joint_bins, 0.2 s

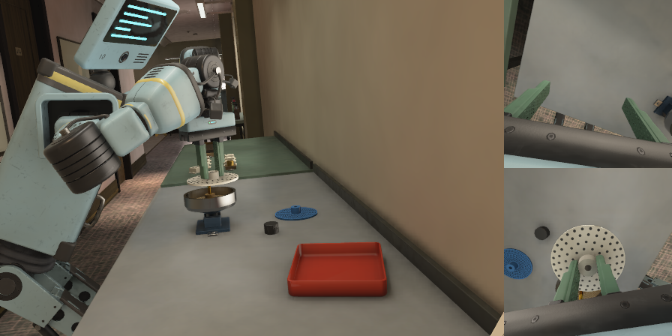R joints 25 85 30 126 102 -113 -70, 337 -437 154, 0 1 -100, -96 -29 0, 26. L joints 140 16 -85 100 111 -97 86, 432 15 204, 0 0 -100, 0 -100 0, 110. Torso joints 361. Base. Camera 165 -1435 333, 25 95 -17, 96 -27 -9

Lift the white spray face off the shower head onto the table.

96 106 153 125 104 122 108 1 128 128 128 128 128 128 128 255 128 128 128 128
